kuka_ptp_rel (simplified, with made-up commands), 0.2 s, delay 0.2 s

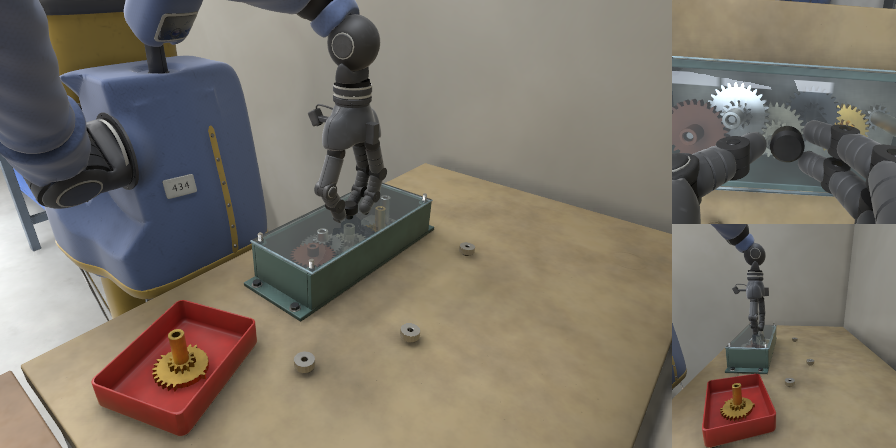R joints 139 18 -104 119 -67 41 103, 539 51 926, 0 0 -100, -1 100 0, 30, tips 0 -27 176, 15 27 178, -15 24 178. Torso joints 353. Base. Camera 1000 -501 1283, -58 65 -48, 74 67 0

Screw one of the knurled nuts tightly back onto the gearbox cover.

PTP_REL {A1 1.32, A2 -2.48, A3 -1.52, A4 -4.09, A5 0.21, A6 1.77, A7 -13.69}
GRIP(27.7)
SET_thumb({thumb_x 0.0, thumb_y 2.2, thumb_z -0.5})
SET_index({index_x 0.0, index_y -2.8, index_z -0.5})
SET_middle({middle_x 0.0, middle_y -3.7, middle_z -0.5})
